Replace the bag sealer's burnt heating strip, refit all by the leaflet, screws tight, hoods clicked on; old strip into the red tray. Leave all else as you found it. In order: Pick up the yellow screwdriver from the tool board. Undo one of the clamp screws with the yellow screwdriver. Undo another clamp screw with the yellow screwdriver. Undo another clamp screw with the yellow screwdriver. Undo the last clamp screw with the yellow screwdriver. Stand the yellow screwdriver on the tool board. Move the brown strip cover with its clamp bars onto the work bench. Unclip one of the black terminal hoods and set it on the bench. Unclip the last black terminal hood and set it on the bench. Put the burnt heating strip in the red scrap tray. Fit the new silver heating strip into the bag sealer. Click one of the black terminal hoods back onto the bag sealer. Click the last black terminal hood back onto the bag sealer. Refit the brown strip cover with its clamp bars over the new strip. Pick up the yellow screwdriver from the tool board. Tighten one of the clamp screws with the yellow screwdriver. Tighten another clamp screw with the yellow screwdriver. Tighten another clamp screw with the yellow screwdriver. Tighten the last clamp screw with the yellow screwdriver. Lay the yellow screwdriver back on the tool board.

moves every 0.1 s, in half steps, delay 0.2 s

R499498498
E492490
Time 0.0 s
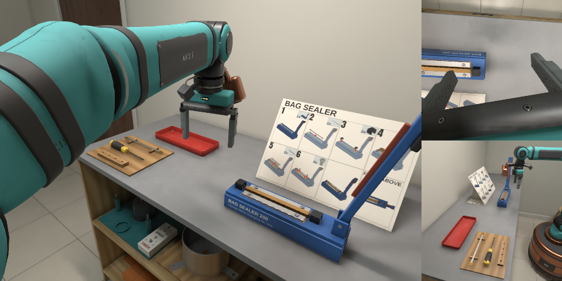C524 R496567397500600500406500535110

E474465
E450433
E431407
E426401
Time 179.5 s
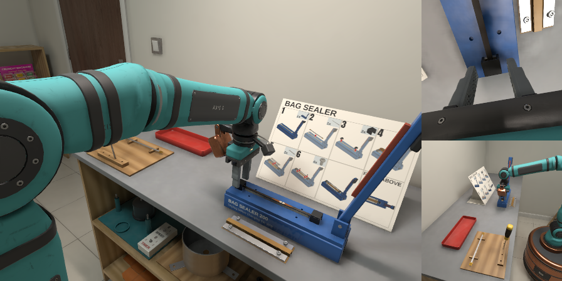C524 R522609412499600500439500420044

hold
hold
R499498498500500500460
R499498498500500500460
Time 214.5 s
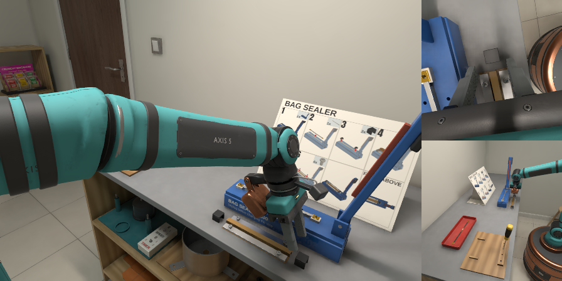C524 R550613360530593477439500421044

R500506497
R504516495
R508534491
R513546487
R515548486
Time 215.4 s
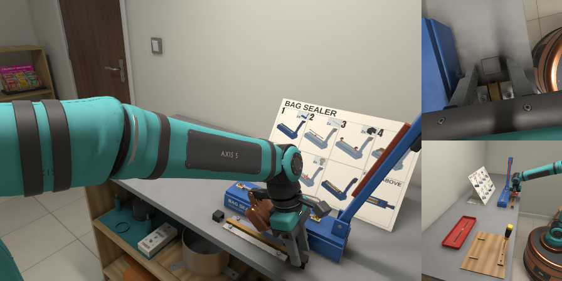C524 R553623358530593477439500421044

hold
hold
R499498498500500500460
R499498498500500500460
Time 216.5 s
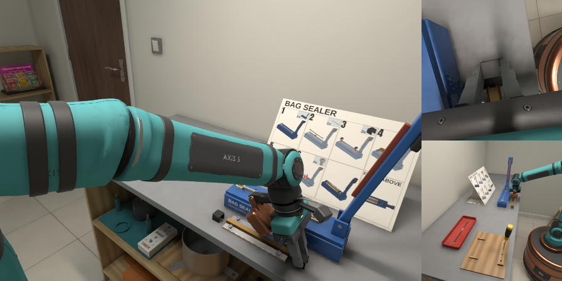C524 R553624358529593477439500421025

R500416500
R502402506
R509404516
R525424539
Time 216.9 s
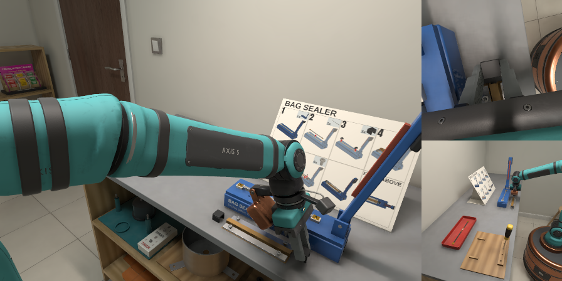C524 R553617358529593477439500421025

R542450564
R555474584
R558488592
R549496576
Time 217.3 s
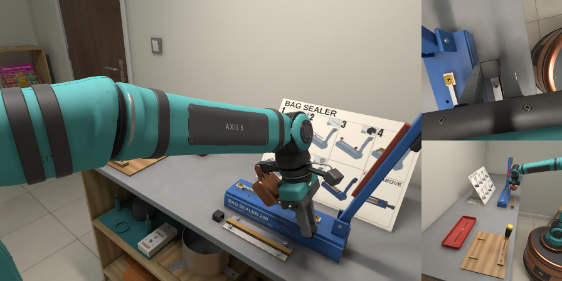C524 R558604365529593477439500421025

R536500556
R519502531
hold
hold
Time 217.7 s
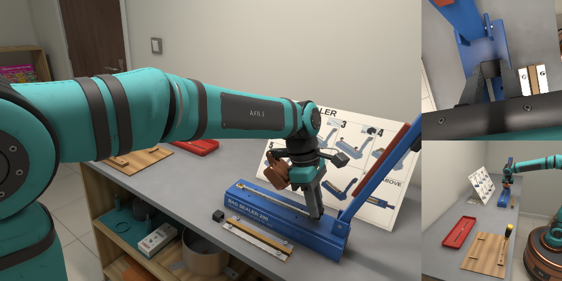C524 R566603377529593477439499421025

R497498500
hold
hold
R497504500
R499508498
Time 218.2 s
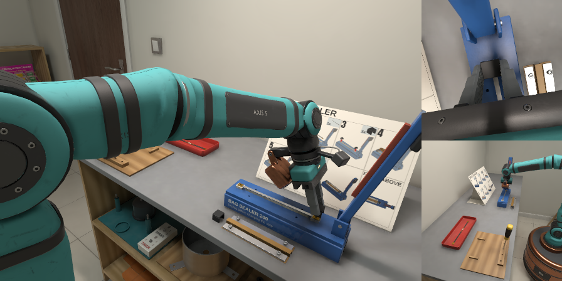C524 R566604378529593477439500421025

R499514498
R499516498
R497514500
R497510500
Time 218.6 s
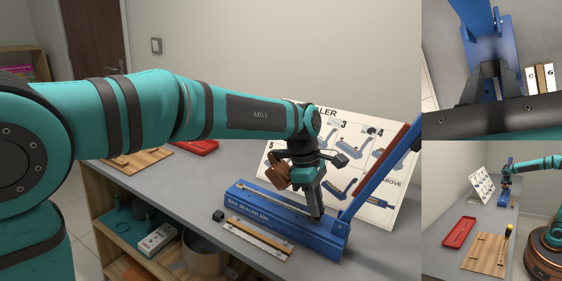C524 R566606378529593477439500421025

R496506498
R495504496
R498506497
R499506498
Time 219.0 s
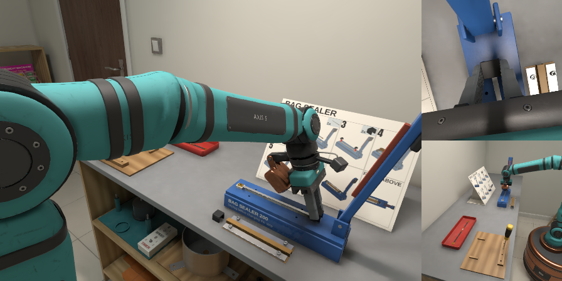C524 R566608378529593477439500421025

hold
hold
hold
R497498500
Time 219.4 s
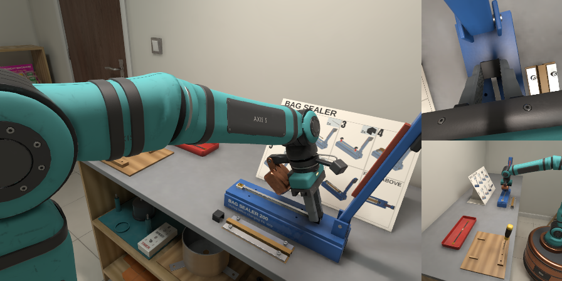C524 R566609378529593477439500421025

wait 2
R499500498
R499504498
R499510498
R497514500
R497518500
R499520498
R499520498
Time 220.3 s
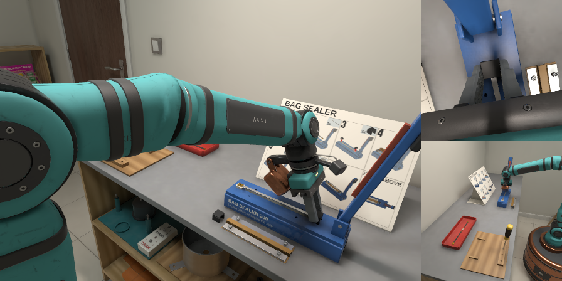C524 R566609378530593477439500421025

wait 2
R499516498
R499512498
R499506498
R499500498
R499496498
R499494498
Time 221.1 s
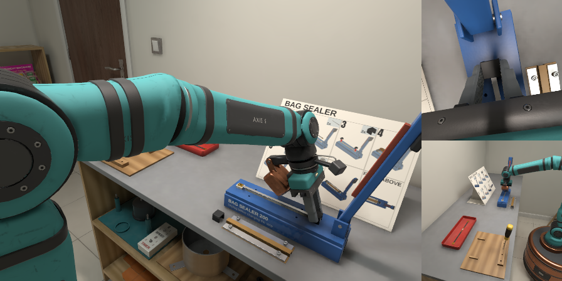C524 R566609378530593477439500421025

hold
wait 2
R499494498500500500519
hold
hold
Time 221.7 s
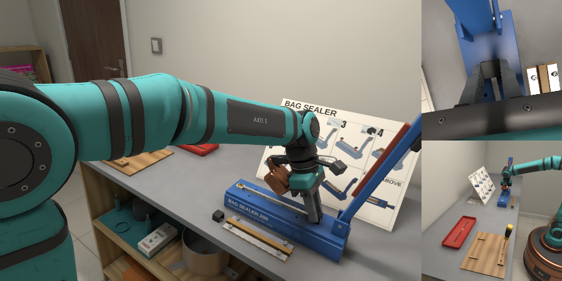C524 R566609378529593477439500421025

hold
R497490500
R497478500
R491466502
R480458503501500502500
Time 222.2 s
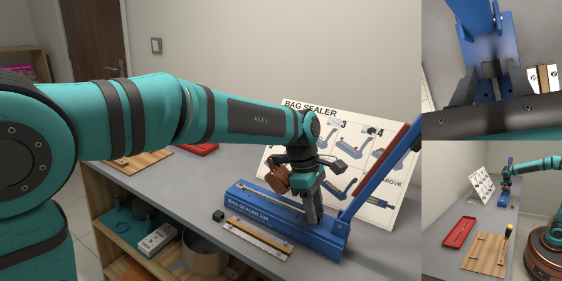C524 R566608378529593477439500421044

R456462509504500505500
R428474518507500510500
R397486526511500514500
R373496535515500519500
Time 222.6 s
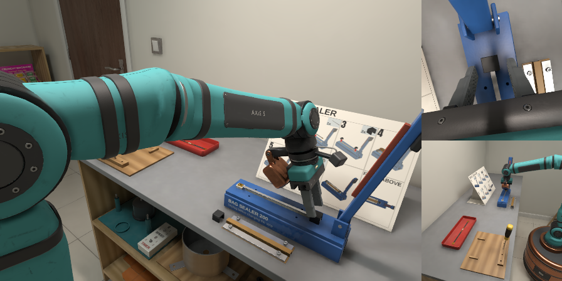C524 R563603379528594478439500421044

R355498538516500521500
R346500540517500522500
R345500541518500524500
R344502539518500524500
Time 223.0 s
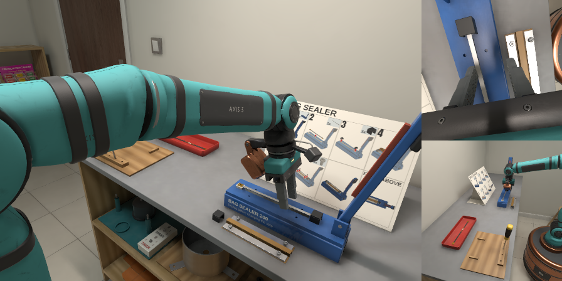C524 R543602384519597485439500421044

R351500539518500524500
R364500536516500521500
R391512528513500517500
R420534521510500513500
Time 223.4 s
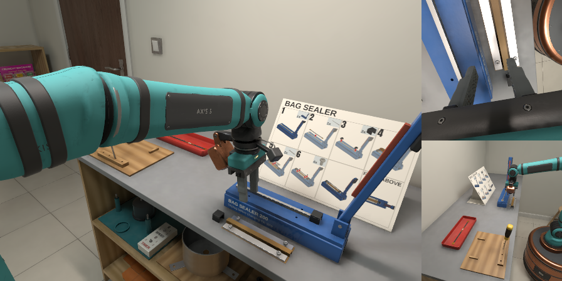C524 R519602391507600495439500421044

R450552511507500510500
R474560505
R488548501
R497530500
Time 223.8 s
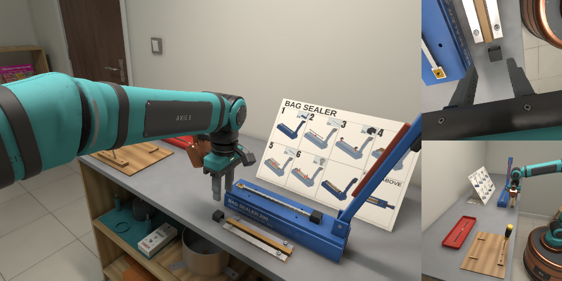C524 R507606394501600499439500421044

hold
R499502498
hold
hold
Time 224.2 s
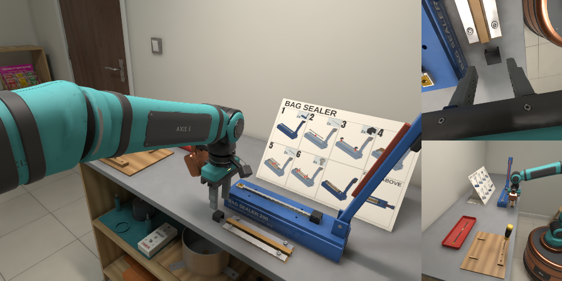C524 R506613394500600500439500421044

R499508498
R499518498
R498538497
R495550496
R495552496
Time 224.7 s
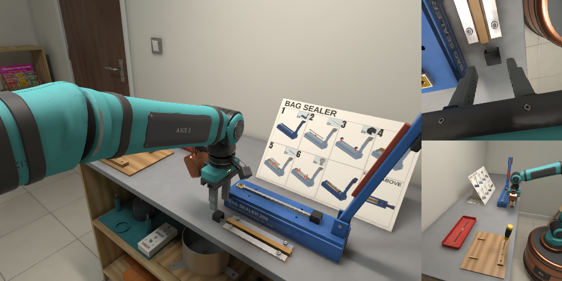C524 R505615394500600500439500421044

R496544498
R499532498
R499520498
hold
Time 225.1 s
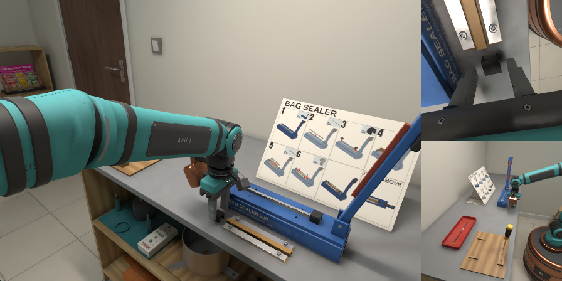C524 R505623394500600500439500421044

hold
hold
R499498498500500500460
R499498498500500500460
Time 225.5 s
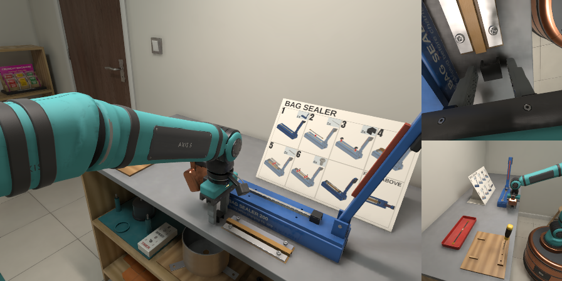C524 R505625394500600500439500421044

R499498498500500500471
hold
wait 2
R499486498
R499470498
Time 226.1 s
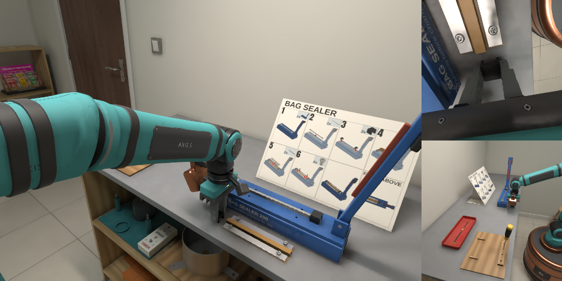C524 R505625394500600500439500421025

R499440498
R500416500
R506402505
R514404515
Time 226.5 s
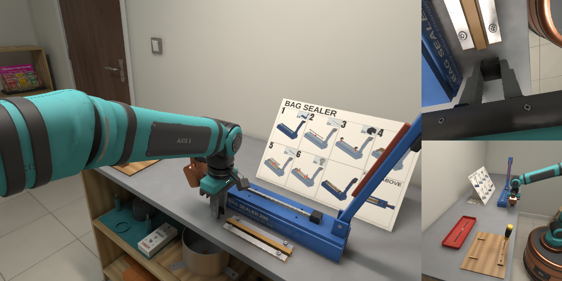C524 R505618394500600500439500421025

R534426534
R554450557
R570476575
R575490581
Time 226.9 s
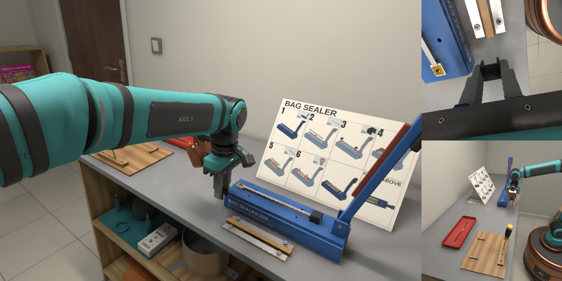C524 R509605399500600500439500421025

R564498567
R545500549
R525500526
hold
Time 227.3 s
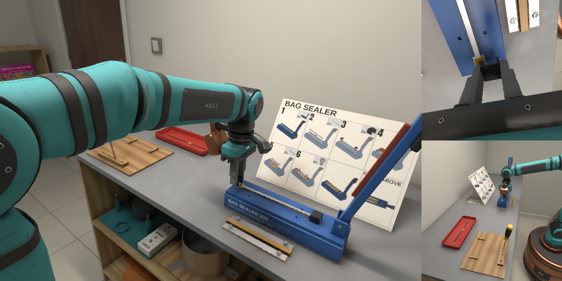C524 R520604410499600500439499421025

R502500503
hold
hold
hold
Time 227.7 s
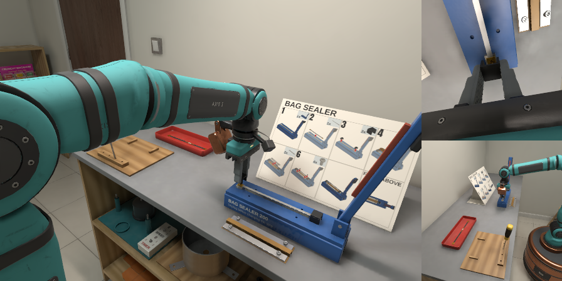C524 R521604412500600500439500421025

R499504498
R499510498
R500514500
R500516500
R499514498
